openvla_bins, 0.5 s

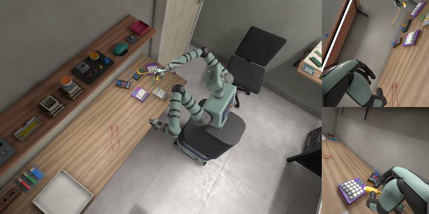R -29 -239 1647, -35 74 58, -94 -29 -19, 3, tips 15 28 90, 15 49 92, 5 37 52. L -64 133 1386, -55 37 75, 58 81 3, 14, tips 14 -21 90, 14 -58 91, 5 -36 62. Base. Camera 1533, 12 -46 -88

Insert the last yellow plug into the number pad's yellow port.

127 134 133 193 98 112 0 128 128 128 128 128 128 128 128 128 128 128 128 128 128 128 45 128 128 128 128 128 128 128 128 128 128 128 128
